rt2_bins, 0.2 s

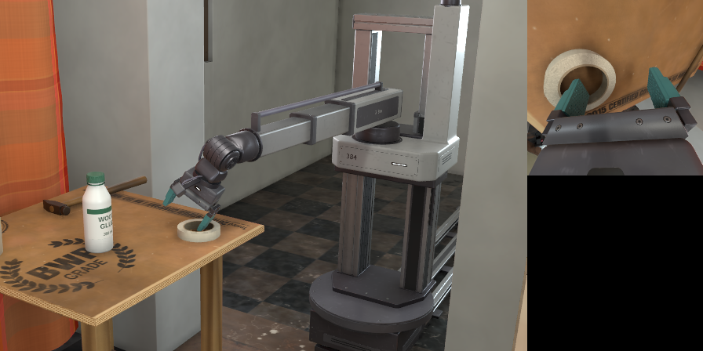R 846 -169 52, 9 -49 -86, 16 -85 50, 94. Camera 2099 782 624, -82 -48 -29, -51 86 2

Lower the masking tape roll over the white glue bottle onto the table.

0 127 135 128 128 128 128 0
